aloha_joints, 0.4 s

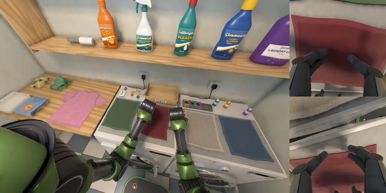R joints -23 11 109 -19 -84 -154, 542 -65 45, 0 0 -100, -99 13 0, 50, tips 0 -34 146, 12 33 147, -12 33 147. L joints -16 10 110 -11 -82 -165, 552 104 45, 0 0 -100, 100 1 0, 50, tips 0 34 146, 12 -33 146, -12 -33 146. Torso joints 601. Base. Camera 111 22 757, 66 19 -73, 27 -96 0
[-0.285, 0.172, 1.927, -0.190, -1.426, -2.881, 0.40, 0.000, 0.034, 0.146, 0.012, -0.033, 0.146, -0.012, -0.033, 0.146, -0.400, 0.188, 1.904, -0.335, -1.470, -2.681, 0.40, 0.000, -0.034, 0.146, 0.012, 0.033, 0.147, -0.012, 0.033, 0.147, 0.601, 0.000, 0.000, 0.000]

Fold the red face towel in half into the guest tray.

[-0.266, 0.175, 1.917, -0.178, -1.416, -2.897, 0.40, 0.000, 0.034, 0.145, 0.012, -0.033, 0.146, -0.012, -0.033, 0.146, -0.411, 0.206, 1.876, -0.342, -1.465, -2.669, 0.40, 0.000, -0.034, 0.145, 0.012, 0.033, 0.146, -0.012, 0.033, 0.146, 0.600, 0.000, 0.000, 0.000]
